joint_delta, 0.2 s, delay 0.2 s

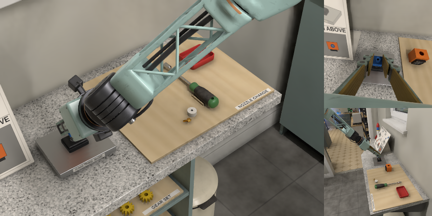R joints 38 54 83 112 -36 110, 726 -789 96, -4 -67 -74, -100 6 0, 30. Torso joints 146. Base. Camera 1123 78 1053, -44 -56 -70, -78 62 -1

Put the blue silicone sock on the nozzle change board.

R500494499508497489494 B500500500
